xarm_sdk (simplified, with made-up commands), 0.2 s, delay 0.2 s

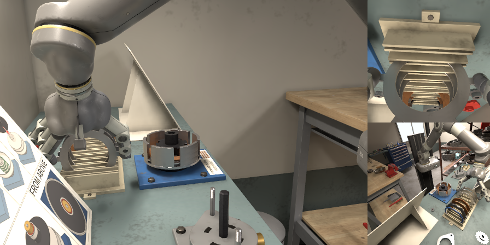R 727 44 76, 19 -47 -86, 93 36 0, 126, tips 0 -78 177, 30 109 170, 0 71 179, -30 116 164. Base. Camera 424 640 332, 16 -95 -29, -99 -16 -2
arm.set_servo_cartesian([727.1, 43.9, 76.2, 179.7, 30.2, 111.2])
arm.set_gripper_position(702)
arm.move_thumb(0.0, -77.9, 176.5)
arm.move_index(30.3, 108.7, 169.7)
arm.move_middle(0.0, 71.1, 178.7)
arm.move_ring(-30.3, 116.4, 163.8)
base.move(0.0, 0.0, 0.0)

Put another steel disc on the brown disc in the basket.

arm.set_servo_cartesian([726.7, 43.7, 121.2, 179.7, 30.2, 111.2])
arm.set_gripper_position(618)
arm.move_thumb(0.0, -66.9, 177.7)
arm.move_index(30.3, 108.2, 169.7)
arm.move_middle(0.0, 55.6, 179.8)
arm.move_ring(-30.3, 103.5, 172.4)
base.move(0.1, 0.0, 0.0)
